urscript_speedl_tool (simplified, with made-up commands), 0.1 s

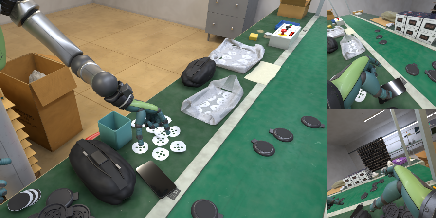R -338 435 346, 88 34 33, 44 -33 -84, 96, tips 15 -12 123, 21 106 124, 4 106 125, -13 107 122, -28 104 102. L -16 531 574, 26 86 -44, -83 -4 -56, 59, tips 15 3 124, 15 -97 125, 6 -44 74, -10 -40 66, -21 -39 60. Camera 701, 1 59 80, 100 -2 0

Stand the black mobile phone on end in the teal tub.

right: speedl(in_tool([0.000, 0.000, 0.000, 0.00, 0.00, 0.00]), a=5)
right: rq_move(0)
right: set_thumb([0.000, 0.000, 0.000])
right: set_index([0.000, 0.000, 0.000])
right: set_middle([0.000, 0.000, 0.000])
right: set_ring([0.000, 0.000, 0.000])
right: set_little([0.000, 0.000, 0.000])
left: speedl(in_tool([0.007, -0.006, 0.235, 0.21, -0.08, -0.03]), a=5)
left: rq_move(100)
left: set_thumb([0.000, 0.000, 0.000])
left: set_index([0.000, 0.000, 0.000])
left: set_middle([0.000, 0.000, 0.000])
left: set_ring([0.000, 0.000, 0.000])
left: set_little([0.000, 0.000, 0.000])
